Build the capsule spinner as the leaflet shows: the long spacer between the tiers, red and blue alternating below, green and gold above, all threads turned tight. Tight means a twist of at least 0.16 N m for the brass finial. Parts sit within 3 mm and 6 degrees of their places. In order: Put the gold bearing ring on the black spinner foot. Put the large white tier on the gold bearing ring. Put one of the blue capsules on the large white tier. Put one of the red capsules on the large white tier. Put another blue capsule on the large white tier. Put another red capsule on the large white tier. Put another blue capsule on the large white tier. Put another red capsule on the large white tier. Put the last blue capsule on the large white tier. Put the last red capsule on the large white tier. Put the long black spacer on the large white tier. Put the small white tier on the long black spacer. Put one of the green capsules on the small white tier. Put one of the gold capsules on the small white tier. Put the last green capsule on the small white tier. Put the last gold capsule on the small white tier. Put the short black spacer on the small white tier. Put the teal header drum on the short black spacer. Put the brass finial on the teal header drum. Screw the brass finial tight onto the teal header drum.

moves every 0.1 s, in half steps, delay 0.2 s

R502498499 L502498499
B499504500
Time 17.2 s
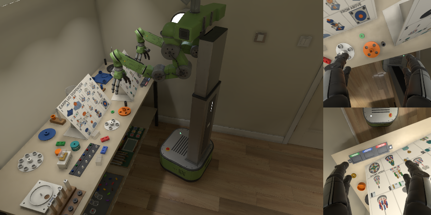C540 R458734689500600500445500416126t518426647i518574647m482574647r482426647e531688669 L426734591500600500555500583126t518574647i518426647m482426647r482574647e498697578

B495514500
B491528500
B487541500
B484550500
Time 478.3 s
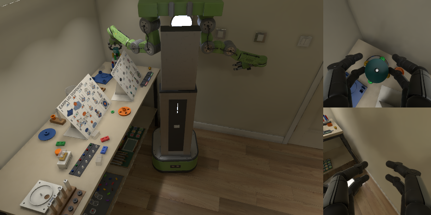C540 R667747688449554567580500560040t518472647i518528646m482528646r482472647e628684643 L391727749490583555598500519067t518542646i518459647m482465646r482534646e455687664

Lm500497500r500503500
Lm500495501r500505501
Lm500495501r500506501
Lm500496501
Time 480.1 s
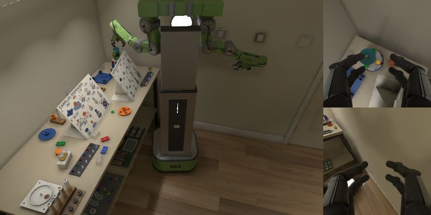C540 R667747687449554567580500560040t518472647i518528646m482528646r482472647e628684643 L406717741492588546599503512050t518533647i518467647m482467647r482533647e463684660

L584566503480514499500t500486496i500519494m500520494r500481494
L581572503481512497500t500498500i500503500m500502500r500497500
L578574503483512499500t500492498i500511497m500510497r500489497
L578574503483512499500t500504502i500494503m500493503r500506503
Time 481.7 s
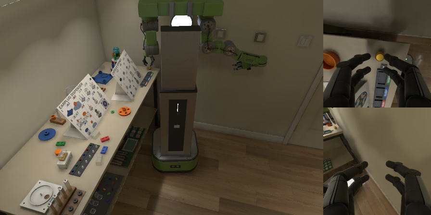C540 R667747688449554567580500561040t518472647i518528646m482528646r482472647e628684643 L470772744499600500598501480029t518523647i518477647m482477647r482523647e478694669

hold
hold
hold
L498504499
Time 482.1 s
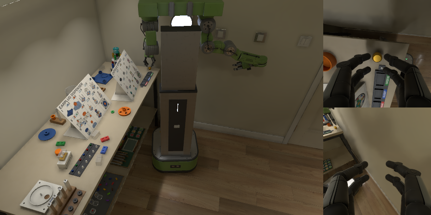C540 R667747687449554567580500560040t518472647i518528646m482528646r482472647e628684643 L470772744499600500598501480029t518523647i518477647m482477647r482523647e478694669

L498512499500500497500
L498522499
L497530500
L498532499501500498500
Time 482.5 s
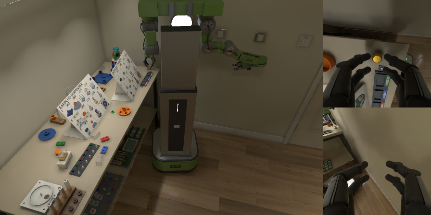C540 R667747688449554567580500561040t518472647i518528646m482528646r482472647e628684643 L470774744500600500598500480029t518523647i518477647m482477647r482523647e478694670

L498528499
L497520497
L498510499
L498504499
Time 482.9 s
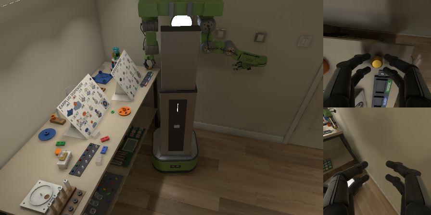C540 R667747688449554567580500560040t518472647i518528646m482528646r482472647e628684643 L470780744501600500598499480029t518523647i518477647m482477647r482523647e478696671

hold
hold
L498498499t500497500i500503500m500503500r500497500
Lt500495500i500505500m500505500r500495500
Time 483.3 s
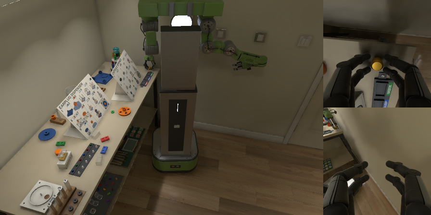C540 R667747687449554567580500560040t518472647i518528646m482528646r482472647e628684643 L470781744501600500598499480029t518523647i518477647m482477647r482523647e478696671

Li500505500m500506500r500495500
Lt500495500i500505500m500506500r500495500
Lt500495500i500505500m500506500r500495500
Lt500495500i500505500m500506500r500495500
Lt500495500i500505500m500506500r500495500
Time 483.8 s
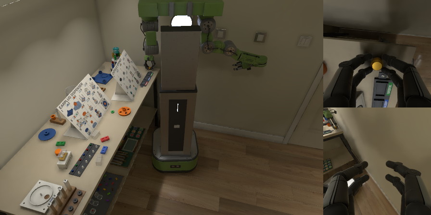C540 R667747688449554567580500560040t518472647i518528646m482528646r482472647e628684643 L470781744501600500598499480018t518517647i518483647m482483647r482517647e478696671

Lt500499500i500502500m500502500r500499500
Lt500493498i500511496m500511496r500489496
Lt500487494i500520491m500520490r500480491
Lt500483492i500524488m500524487r500476488
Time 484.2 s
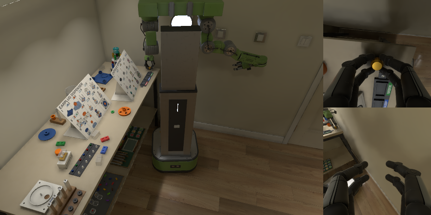C540 R667747688449554567580500560040t518472647i518528646m482528646r482472647e628684643 L470781744501600500598499480009t518512647i518487647m482488647r482513647e478696671

Lt500486493i500519490m500519490r500481490
Lt499489495i500516492m500516492r500484492
Lt499491496i500514494m500514494r500486494
Lt499492497i500512495m500512495r500488495
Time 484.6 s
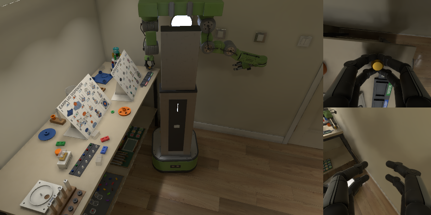C540 R667747688449554567580500560040t518472647i518528646m482528646r482472647e628684643 L470781744501600500598499480000t519508645i518493645m482494645r482508645e478696671

Lt499493497i500510495m500511495r500489495
L497494497t499494498i500509496m500510496r500490496
L497488497t499495498i500508497m500508497r500492497
L491474498t499496498i500506497m500506497r500493497
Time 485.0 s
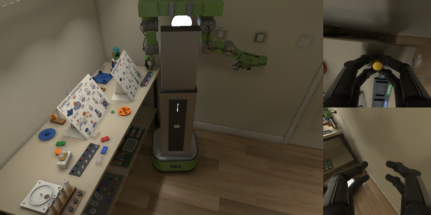C540 R667747688449554567580500560040t518472647i518528646m482528646r482472647e628684643 L470781744501600500598499480000t519508646i518492645m482493645r482508645e478696671

L483460496499500502500t499497499i500505498m500505498r500495498
L461446493t499498499i500503498m500504498r500496498
L441436492t499499500i500503499m500503499r500497499
L428432492500500500500t499499499i500502499
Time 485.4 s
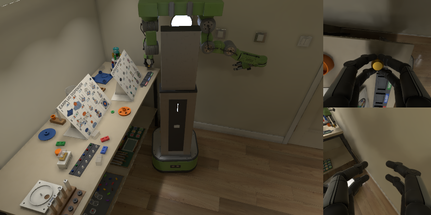C540 R667747688449554567580500560040t518472647i518528646m482528646r482472647e628684643 L467774744500600500598500480001t519509646i518492645m482493646r482509646e477694669

L423430493
L420432493m500503499
L420430493t499498499i500503499m500504498r500496498
L420430493t499496499i500506498m500506497r500493497
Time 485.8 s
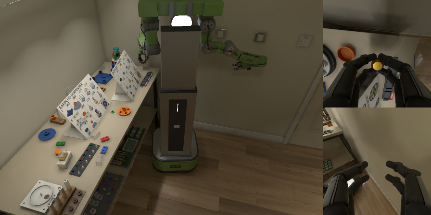C540 R667747687449554567580500560040t518472647i518528646m482528646r482472647e628684643 L451759743500600500598500480002t519509646i518491645m482492646r482509646e473689669

L420430493t499495498i500507497m500508496r500492496
L421430491
L421430491m500507497r500493497
L421430491t499497499i500505498m500506498r500494498
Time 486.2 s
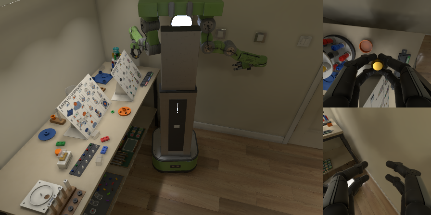C540 R667747688449554567580500561040t518472647i518528646m482528646r482472647e628684643 L435745741500600500598500480001t519509646i518492645m482493645r482509645e467683671

L420430493
L420430493
L420430493
L420434493i500504499m500505498r500495498
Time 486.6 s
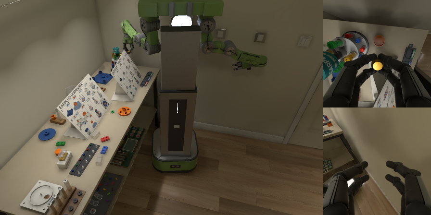C540 R667747687449554567580500561040t518472647i518528646m482528646r482472647e628684643 L419731740500600500598500480001t519509646i518492645m482493646r482509646e460676675

L417442496t499498499i500503499m500504498
L414456503r500496498
L414470509i500502499m500503499
L431484510r500497499
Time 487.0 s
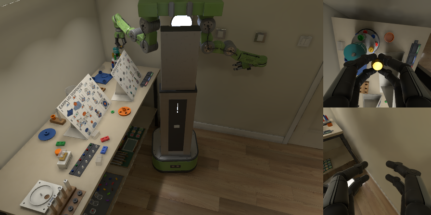C540 R667747687449554567580500561040t518472647i518528646m482528646r482472647e628684643 L402719740500600500598499480001t519509646i518491646m482493646r482509646e449668680

L452490507m500503498
L475494502i500504498m500504498r500496498
L490496499
Lm500505498r500495498
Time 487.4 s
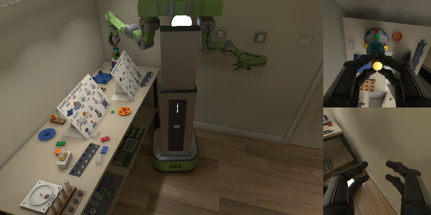C540 R667747688449554567580500561040t518472647i518528646m482528646r482472647e628684643 L391717742501600499598499480001t519509646i518491646m482492646r482509646e442663685

Lt499496498i500505498m500506497r500494497
Li500506498m500507497r500493497
hold
L500500500t499495498i500508497m500508496r500491497
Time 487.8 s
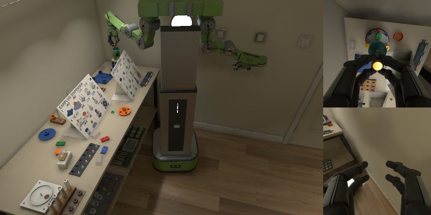C540 R667747687449554567580500560040t518472647i518528646m482528646r482472647e628684643 L391717741500600500598500480001t519509646i518492645m482493645r482509645e442664685

L502502504m500509496
L502504510
L504508517m500508497r500492497
L505510519t499496498i500506497m500507497r500493497
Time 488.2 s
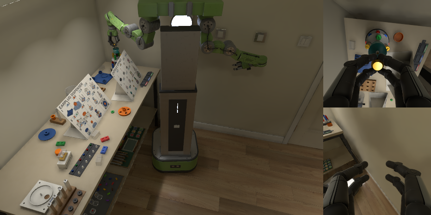C540 R667747688449554567580500560040t518472647i518528646m482528646r482472647e628684643 L391718743500600500598500480001t519509646i518492645m482493645r482508645e442664686

L503510513
L500506506t499497499i500505498m500506498
L500504500r500494497
L501506498t499496499m500507497r500493497
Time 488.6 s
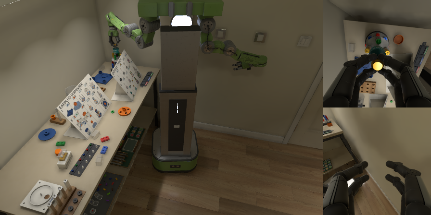C540 R667747688449554567580500560040t518472647i518528646m482528646r482472647e628684643 L391720746500600499598500480001t519509646i518492645m482493645r482508645e441664688

L501506496
L500504497t499497499m500506497r500494498
L501502498t499498499i500504498m500505498r500496498
L501502498500508500500t499499500i500503499m500504499r500497499
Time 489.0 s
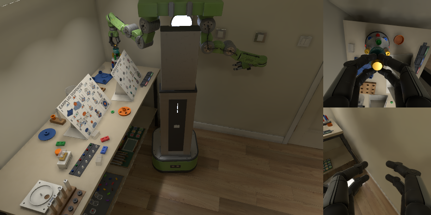C540 R667747687449554567580500560040t518472647i518528646m482528646r482472647e628684643 L391721746500600500598500480001t519509646i518492646m482493646r482508645e441665688

L501502498500544500500i500502499m500503499
L498502499500582500500t500498499i500503499
L500504497500604500500t500499499r500497499
L500504497500610500500i500502500m500502500r500498500
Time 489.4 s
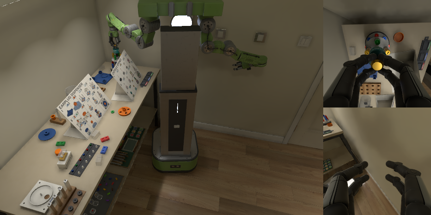C540 R667747687449554567580500561040t518472647i518528646m482528646r482472647e628684643 L392721746500600500588500453001t519509646i518491646m482492646r482509646e441666688

L500502497500610500500
L501502498500610500500t499498499i500505498m500504498r500496498
L500504497500610500500r500495498
L500504497498610499500i500504498r500496498
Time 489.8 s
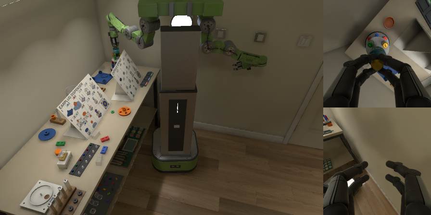C540 R667747688449554567580500560040t518472647i518528646m482528646r482472647e628684643 L392721746499600501530501405001t519509645i518491646m482493646r482509646e441670688

L500502497498610499500i500504498r500495498
L500502497500610500500t499496499i500507498m500506498r500493498
L500502497500610500500t499495498i500508497m500508497r500492497
L500502497500610500500i500509497r500491497
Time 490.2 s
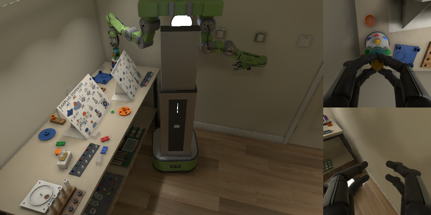C540 R667747688449554567580500560040t518472647i518528646m482528646r482472647e628684643 L392721746500600500454500411001t519508645i518491645m482493645r482509646e441673688

L500502497500610500500i500508497m500507497r500493497
L500502497500608500500t499497499i500506498m500505498r500494498
L500502497500608500500t499498499i500505498m500504498r500495498
L498502499500608500500i500504499m500503499r500496499
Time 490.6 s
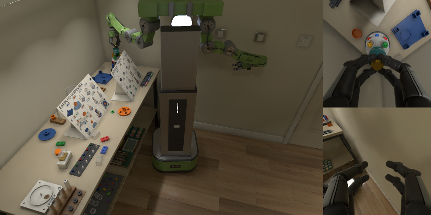C540 R667747687449554567580500560040t518472647i518528646m482528646r482472647e628684643 L392721746500600500405500469000t519508645i518491646m482493646r482509646e440676689

L498502499500608500500t499499500i500503499r500497499
L498502499500610500500m500503499
L498504499500610500500
L498504499500608500500i500503499m500502499r500498499
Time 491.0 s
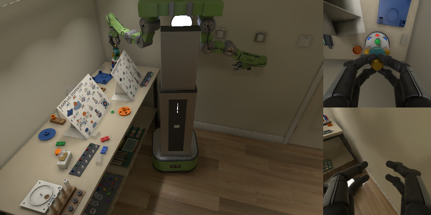C540 R667747687449554567580500560040t518472647i518528646m482528646r482472647e628684643 L392721746500600500411500545001t519508646i518491646m482492646r482509646e440678689

L498504499500608500500t499500500i500502500
L498504499500608500500i500501500m500501500r500499500
L498502499500608500500t499501500
L498502499500602500500r500500501
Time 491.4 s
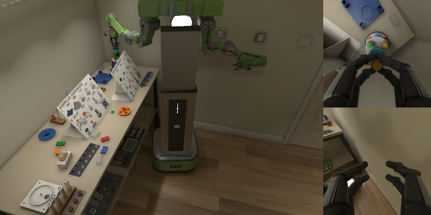C540 R667747687449554567580500561040t518472647i518528646m482528646r482472647e628684643 L392721746500600500468500595002t519508646i518490646m482492646r482509646e439681690

L498500499500568500500i500501500m500501500
L498496499501532498500
L498494499r500499499
Le496518502
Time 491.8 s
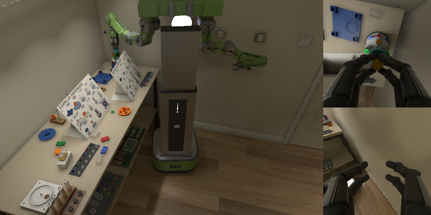C540 R667747688449554567580500560040t518472647i518528646m482528646r482472647e628684643 L392721746500600500517500598003t519509646i518490647m482492646r482509647e439682690

Lr500500499
hold
Li500502499r500499500
L500498497t500499500i500503499m500502499
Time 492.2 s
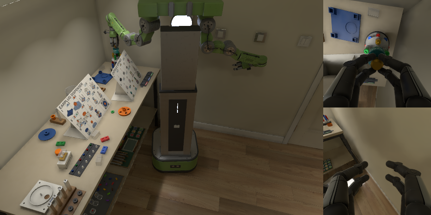C540 R667747687449554567580500560040t518472647i518528646m482528646r482472647e628684643 L392721746500600500518500598004t519510646i518489647m482491647r482510646e439683691

Lt500501500i500500499m500499499r500501500
Lt500505501i500496500m500494500r500505500
L500498497500500503500t500508500i500493500m500491500r500508500
L500500497500494503500t500508500i500493500m500491500r500508500
L501500496500456500500m500493500
L501500496501412498500t500502500m500497500r500502500
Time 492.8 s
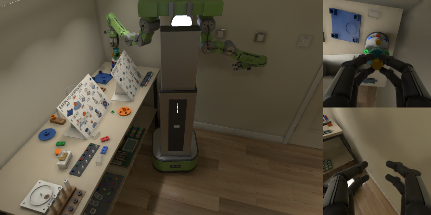C540 R667747687449554567580500560040t518472647i518528646m482528646r482472647e628684643 L392721746499600500516500599016t519516646i518484647m482484646r482516646e439684690

L500500497500388500500
L500500497500384500500m500501500
L500500497500384500500
L500498497500386500500e503490497
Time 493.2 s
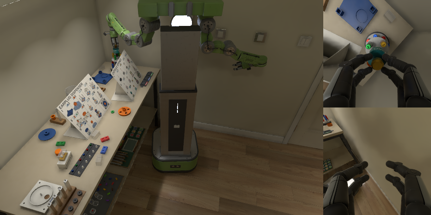C540 R667747687449554567580500560040t518472647i518528646m482528646r482472647e628684643 L392721746499600500448500586020t519519646i518482647m482481646r482518646e440681690

L501498498501386498500
L498498499503384500500
L498500499500384500500
L500500497500384500500
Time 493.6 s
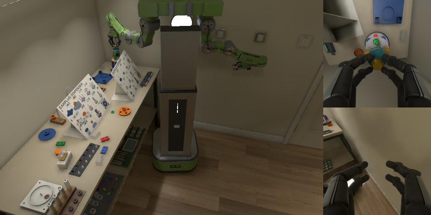C540 R667747688449554567580500560040t518472647i518528646m482528646r482472647e628684643 L392721746500600500402499520020t519519646i518482647m482482646r482518646e440678689

L501498498500384500500
L500498497500384500500e503486497
L500498497500384500500
L500500497503386500500
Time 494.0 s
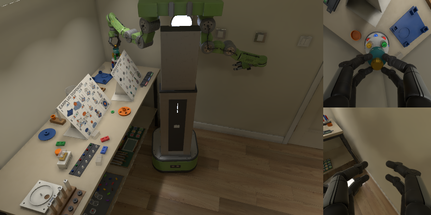C540 R667747687449554567580500560040t518472647i518528646m482528646r482472647e628684643 L392721746499600500419499441020t519519646i518482647m482482646r482518646e441675688

L500500497503386500500
L500498497500384500500
L500498497500384500500e501482498
L498498499500384500500
